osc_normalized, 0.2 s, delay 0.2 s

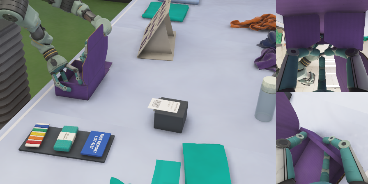R 544 -109 848, 64 -27 -72, -76 -7 -65, 47, tips 0 -52 147, 15 2 145, -11 25 147. L 540 79 883, -4 -92 -38, 88 15 -45, 14, tips 0 16 133, 13 -7 133, -13 -7 132. Base. Camera 1156 -1378 1656, -21 83 -51, 97 26 3

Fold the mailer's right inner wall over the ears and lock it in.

[0.000, -0.002, 0.003, 0.000, 0.000, 0.000, 0.53, 0.000, 0.054, -0.005, 0.000, 0.000, 0.000, 0.000, 0.000, 0.000, 0.000, 0.000, 0.000, 0.000, 0.000, 0.000, 0.72, 0.000, 0.000, 0.000, 0.000, 0.000, 0.000, 0.000, 0.000, 0.000, 0.000, 0.000, 0.000]
